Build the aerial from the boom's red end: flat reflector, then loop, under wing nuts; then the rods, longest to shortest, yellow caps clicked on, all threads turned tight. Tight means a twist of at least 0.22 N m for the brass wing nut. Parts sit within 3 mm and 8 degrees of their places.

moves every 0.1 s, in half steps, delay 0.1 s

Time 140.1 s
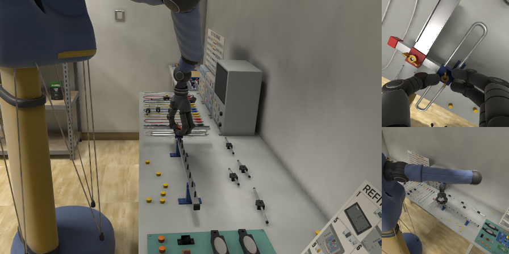C521 R496644605499600501560501420019t500479659i515521660m485520660e491496515

R496498500500514500500t500503500i500495500m500495500
R498498499500544500500t500498500i500495500m500495500
R498498499498576499500i500495500m500495500
R498498499498580499500i500495500m500495500
R497498501501572498500i500495500m500499500
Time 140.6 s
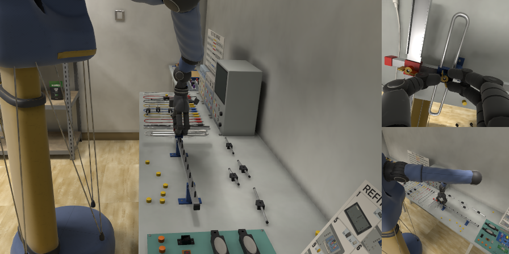C521 R496644605499600501522501403012t500479659i515513660m485514661e491496515

R497496501501566498500i500495500
R496496500498564499500t500504499i500499499m500497499
R497498503498564499500t500510496i500496497m500491496
R497498503500566500500t500515492i500492494m500486492
R497498501500566500500t500516491i500491494m500483491
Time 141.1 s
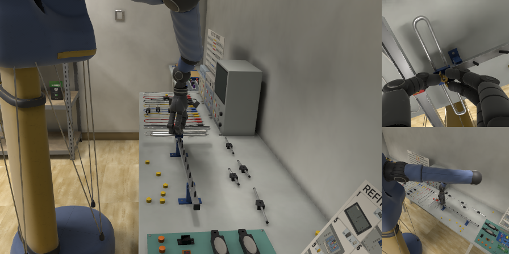C521 R496644605500600501460501408008t500481659i515507658m485516661e491496515

R498498499498566499500t500515492i500493496m500481490
R498498499498564499500t500514493i500495499m500482491
R498498499500564500500m500483491
R499498497500566500500t500514492i500494498
R499498497500566500500m500482490
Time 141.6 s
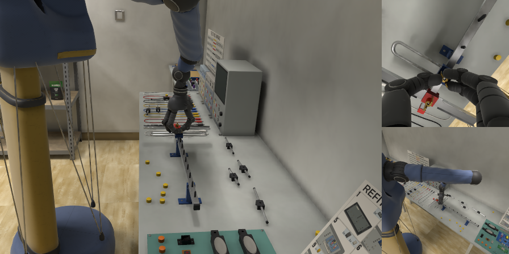C521 R496644606501600501414501449004t500483658i515504657m485515662e491496515

R499500497500564500500m500482489
R499500497498566499500
R498500495498566499500
R498500495500564500500
R498500495500552500500
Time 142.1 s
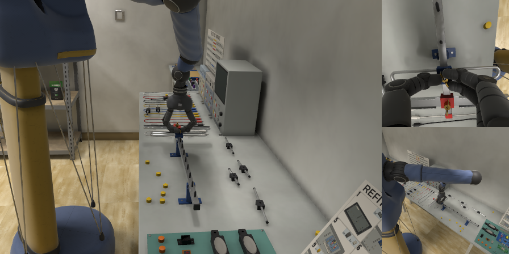C521 R496644606501600500400501508004t500483658i515503657m485516662e492497515

R498500495500536500500i500497498m500479488
R498498499500494500500
hold
hold
hold
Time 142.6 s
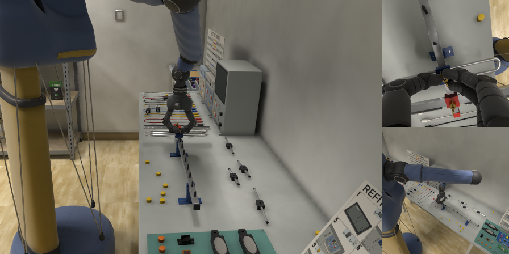C521 R496643606501600500402501520004t500483658i515503657m485516662e492497515

hold
R498498499500506500500
R498498499500510500500
hold
hold
R498496499502480501500t500511494i500498499m500483490
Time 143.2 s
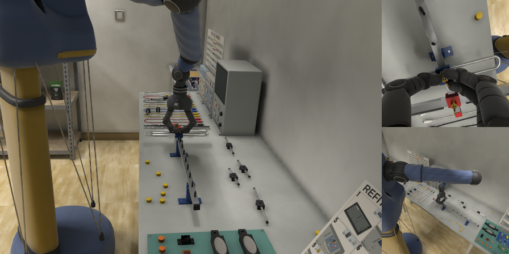C521 R496643606501600500403501524004t500483658i515503657m485516662e492497516

R498496499502460501500t500504498i500499500m500494497
R498496499500470500500t500499500i500501500m500501500
Rt500497500i500501500m500503501
Rt500496500i500503499m500504500
R497496501500502500500t500496500i500504500m500505500
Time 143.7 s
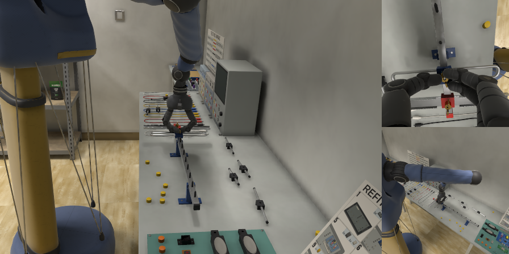C521 R496643606501600500400501504007t500481658i515505657m485517662e492496515

R497486501500512500500t500496500i500513502m500504499
R497474501500522500500t500498500i500513502
R496466500499526502500i500510502m500500498
R496464500499524502500t500501500i500505501
R497476501500514500500
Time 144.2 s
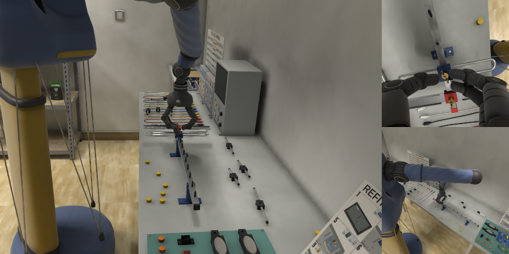C521 R496639606500600500402501518020t500477658i515518659m485522661e491494515

Ri500502501
hold
hold
Rt500499501
Rt500492508i500508507m500508507
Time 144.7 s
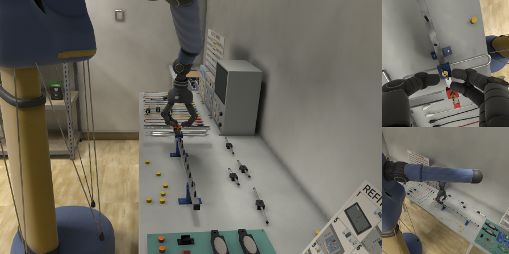C521 R496636606500600500403500524020t500478658i515521660m485521660e490492514

Rt500473518i500529518m500529518
Rt500451519i500547519m500547519
Rt500446510i500553510m500553510
Rt500464501
Rt500480497i500519498m500518498
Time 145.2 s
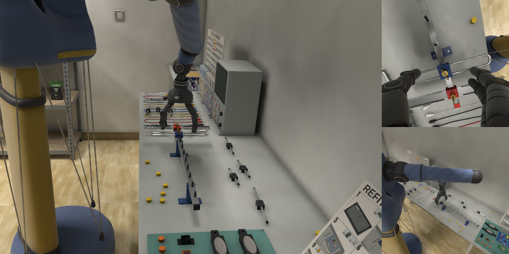C521 R496636606500600500403500524130t500422680i515575681m485575681e490492514

Rt500490497i500511497m500511497
Rm500507498
R497494503t500503499i500498499m500498499
R496486509t500512500i500489500m500488500
R494480519t500512500i500488500m500488500
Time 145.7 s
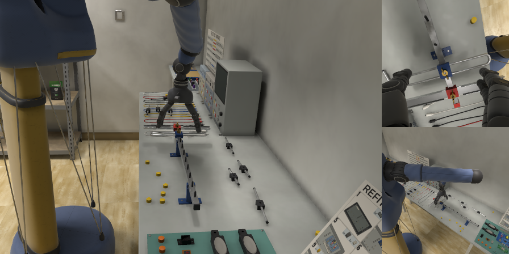C521 R496635606500600500403500524151t500412677i515586678m485586678e490492514

R491484548499502502500t500510499i500489499m500489499
R487492579499504502500t500507500i500490500m500489500
R485502600500506500500t500506500i500489500m500488500
R481506613500508500500t500506500i500488500m500488500
R482506618500512500500t500507500i500489500m500488500
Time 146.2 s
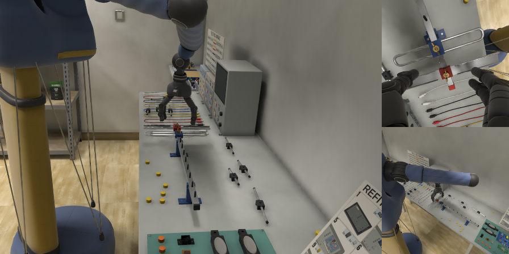C521 R494634625499600501404499528116t500427677i515567678m485566678e497508522

R481506613498514499500t500507500i500489500m500488500e543606595
R485506595498514499500t500508500i500488500m500488500e535580584
R488504575499512497500t500509500i500488500m500488500e528552570
R486504566501510498500t500509500i500488500m500488500e528526563
R488502566500510500500t500509500i500488500m500488500e535508568
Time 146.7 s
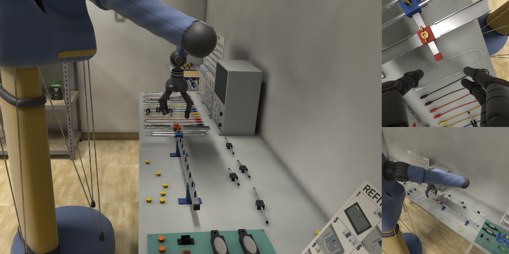C521 R490636652500600500408500539086t500440677i515549678m485547678e507534546

R487504575500510500500t500509500i500488500m500488500e540502581
R486504581500512500500t500509500i500488500m500488500e538504587
R485504589500514500500t500511500i500488500m500488500e536504597
R483506605500516500500t500512500i500489500m500495500e536506612
R481508615500516500500t500512500i500494500m500495500e533508624
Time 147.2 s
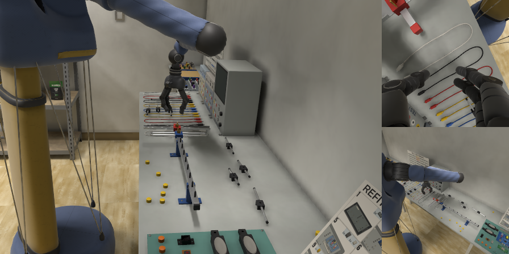C521 R487638674499600500413499550053t500455677i515531678m485529678e518536571

R482508618500518500500t500513500i500497500e525510623
R482506618501518498500m500499500e517510622
R481506615501518498500t500506498i500494499m500494499e510508619
R481506613500518500500t500504500i500499500m500499500e504510612
R481506609500516500500t500506499i500496499m500496499e507484615
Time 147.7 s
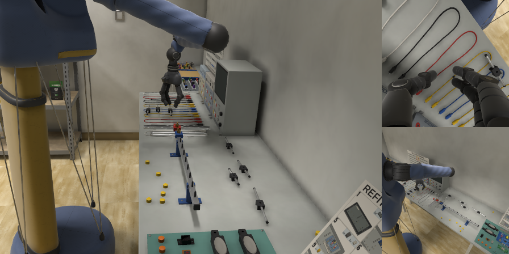C521 R483641707499600500423500564032t500470676i515524678m485525678e525539607

R482506607501516498500t500502500i500502500m500502500e513448622
R484506612503516499500e509426631
R482506618502518501500e500414641
R483506616500518500500e489430632
R483506614501516498500e475474613
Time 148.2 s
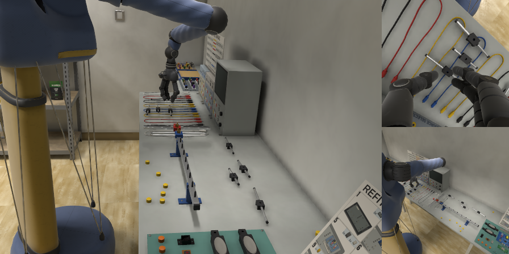C521 R479643739500600500435500576030t500472676i515526678m485526678e526525645

R483506614503518499500
R481506615502518501500
R481508615503514499500
R480508617501512498500
R482508618501510498500e443510597
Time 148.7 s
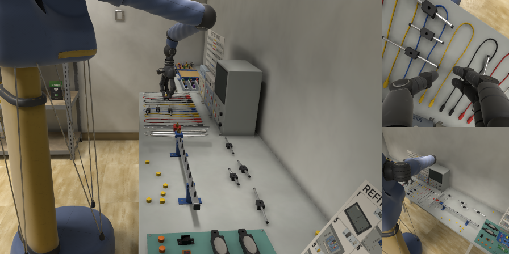C521 R474646771499600500447500585030t500472676i515526678m485526678e516524675

R481508615503506499500e440506594
R482510612
R484516591
R489522558
R496522526
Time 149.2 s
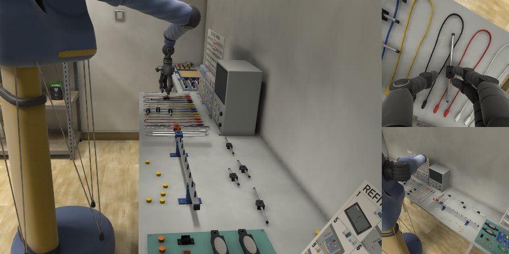C521 R470650800499600500451500587031t500472676i515526678m485526678e499527701

R498512506
hold
R496496498
hold
hold
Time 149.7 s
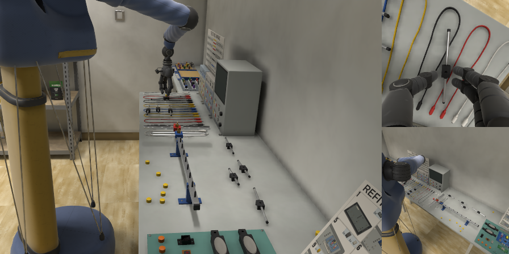C521 R470653802500600501451499587031t500472676i515526678m485526678e496529703

R497506501500502500500
R499516502
R499526502
R497530501
R498526499
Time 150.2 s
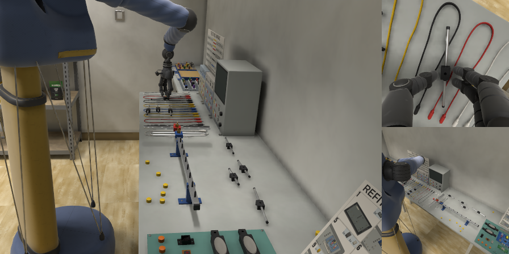C521 R470657802499600500452499587031t500472676i515526678m485526678e494531704

R498516499
R498506499
hold
hold
R496492498
R494490498
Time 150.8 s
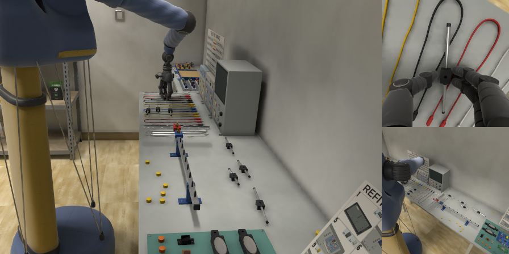C521 R470661802499600501452499587031t500472676i515526678m485526678e493534704

hold
R496496498
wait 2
Rt500503500i500496500m500497500
R496498500t500504500m500496500
Ri500495500m500496500
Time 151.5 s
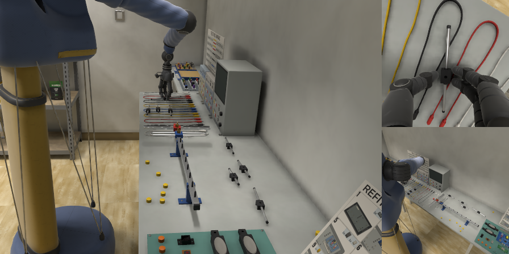C521 R470660802499600501452499587028t500474676i515524678m485525678e494533704

Rt500504500i500495500m500496500
Rt500504500i500495500m500496500
R497494497t500499500i500500501m500496500
R499486491t500504499i500497499m500497499
R503476482t500514495i500489496m500491497
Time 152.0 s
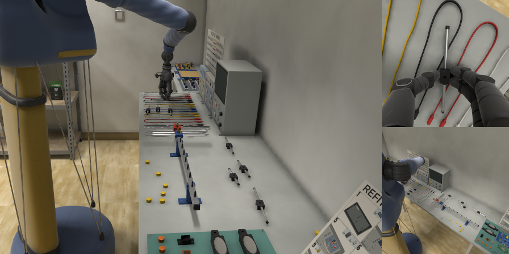C521 R470659801499600501452499588022t500476677i515521679m485520678e494533703

R505472457498500499500t500523490i500483493m500485494e531480472
R506474427498502499500t500524489i500481492m500483493
R512476403i500480492m500481493
R515476389498504499500
R513478384498504499500
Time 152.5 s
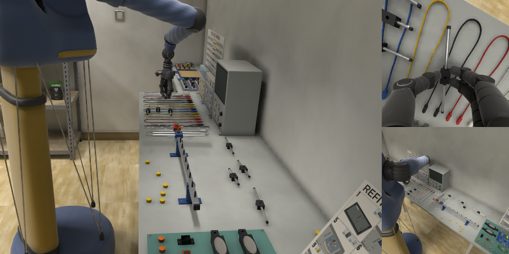C521 R473653783500600501453500588017t500479675i515519678m485519678e505529690

R513478384498506499500e554480410
R513480384497506501500e552452420
R512480386497506501500e548456416
R514480382497508501500e544474403
R514480382497508501500
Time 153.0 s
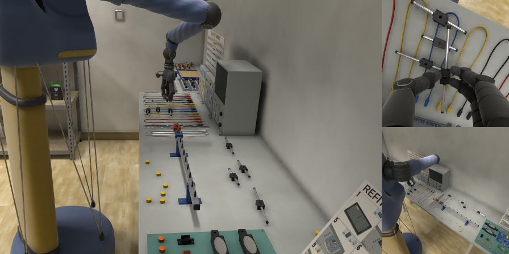C521 R477648751501600500458500591017t500479675i515519678m485519678e521521666

R516478383497508501500
R515478385497508501500
R512480386499508502500e524482389
R514480387499506502500
R515478385498506499500
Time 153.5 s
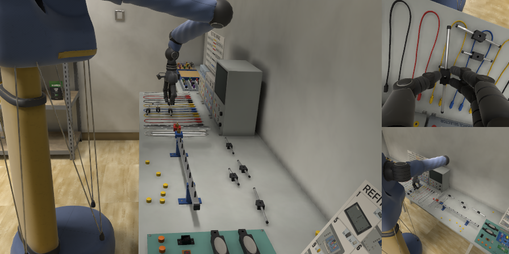C521 R481642719500600501465499594017t500479675i515519678m485519678e530517635

R513480384498508499500
R512480386497508501500e504478380
R513480384497508501500
R512478386498508499500
R513478384498506499500
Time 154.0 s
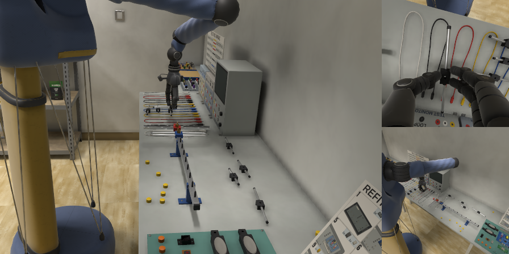C521 R486637686501600500472500596017t500479675i515519678m485519678e531511602

R512478386499506502500e473476366
R512480386499508502500e465474364
R514480393498508499500e462474372
R511480399498506499500e452486374
R510480396498506499500
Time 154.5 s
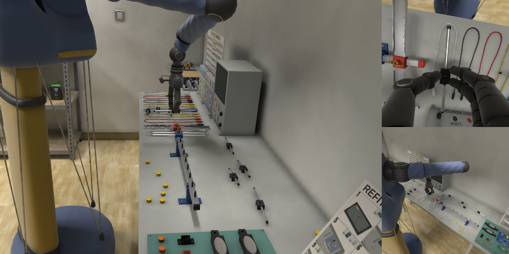C521 R490632655501600500478500598017t500479675i515519678m485519678e523505565

R513480389498508499500
R514480387500508500500
R512480386500506500500
R512478386497506501500
R513478389
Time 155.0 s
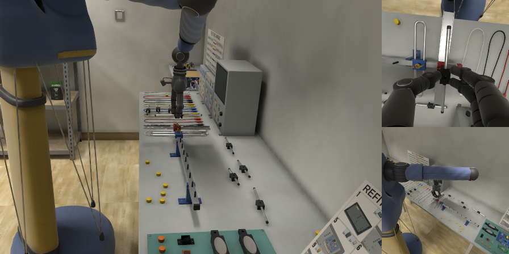C521 R494627624500600500484500599017t500479675i515519678m485519678e503499529

R514482387500504500500
R513488384e385472396
R512508392498502499500m500481492e405482422
R509532409
R507544442
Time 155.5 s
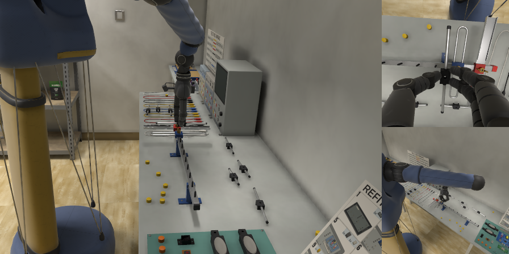C521 R498627593500600500487500599017t500479675i515519678m485519678e476492502

R502546473
R500530496
hold
R497498503501500498500
hold
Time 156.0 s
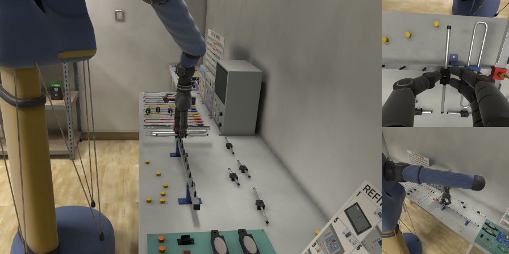C521 R499635587500600499487501599017t500479675i515519678m485519678e473491500

hold
R496498500
R493502501500502500500
R491504501
R491506501
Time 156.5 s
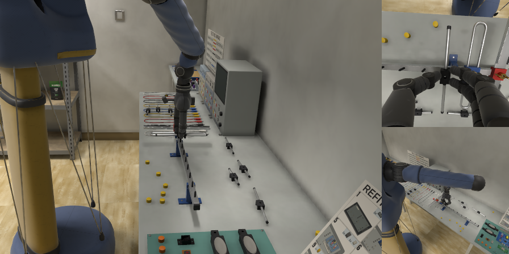C521 R499636587500600499488501599017t500479675i515519678m485519678e473491500

R496506500
R497506501
R497506501
R498508499
R498508499
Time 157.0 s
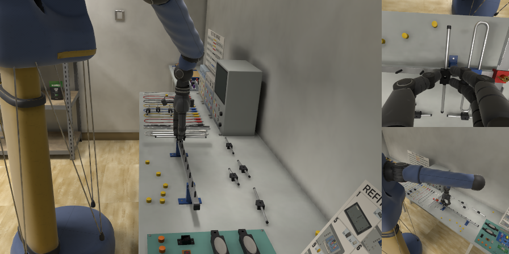C521 R498639587500600499488501599017t500479675i515519678m485519678e475491501

R498508499
R497508501
R497508501
R497506501
hold
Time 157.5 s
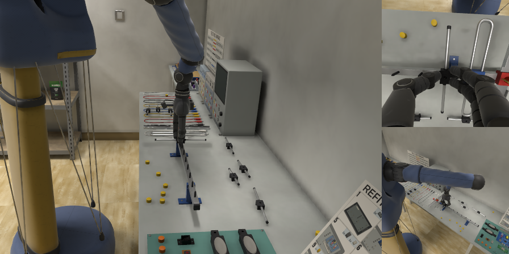C521 R498642587500600499488501599017t500479675i515519678m485519678e476492502

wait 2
R497498501t500512496i500490497m500490496
R497500501t500501500i500499500m500499500
Rt500499500i500501500m500501500
Rt500498500i500503500m500503500
Rt500497499i500504500m500504500
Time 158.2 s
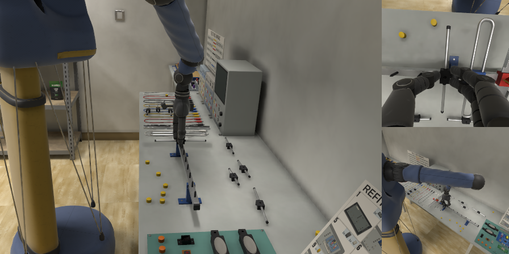C521 R498642587500600499488501599020t500477676i515520678m485520678e477492502

R498494499t500496500i500506500m500506500
R498482499t500496500m500506500
R502466496500496500500
R515454480500488500500m500501501e458494472
R531448461500478500500
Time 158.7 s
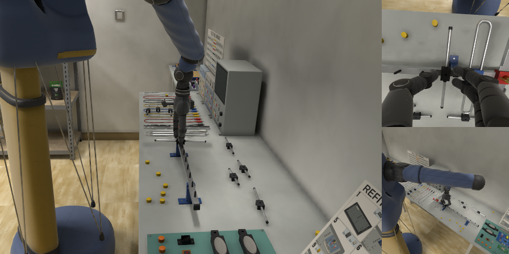C521 R499639587500600500487500599032t500472676i515527678m485527678e474491501

R549466438502466501500
R566490419500458500500
R573506411500454500500e474492485
R576514410500450500500e479498487
R573518411500450500500e492500494
